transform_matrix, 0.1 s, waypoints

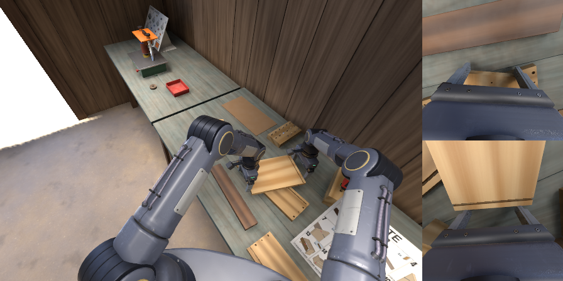R 646 -289 33, 2 -3 -100, 92 40 0, 100. L 535 -38 29, -1 3 -100, 92 40 0, 100. Base. Head 12 49. Camera 50 15 839, 64 14 -76, 21 -98 0
right matrix: -0.403 0.915 0.015 0.646 0.915 0.403 -0.029 -0.289 -0.032 0.002 -0.999 0.033; gripper: 0.100
left matrix: -0.403 0.915 -0.012 0.535 0.914 0.403 0.034 -0.038 0.036 0.002 -0.999 0.029; gripper: 0.100
base: 0.000 0.000 0.000
head: 0.208 0.858

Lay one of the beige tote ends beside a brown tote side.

right matrix: -0.421 0.907 -0.003 0.641 0.907 0.421 0.004 -0.275 0.004 -0.001 -1.000 0.029; gripper: 0.099
left matrix: -0.405 0.914 0.004 0.540 0.914 0.405 0.002 -0.049 0.000 0.004 -1.000 0.030
base: 0.000 0.000 0.001
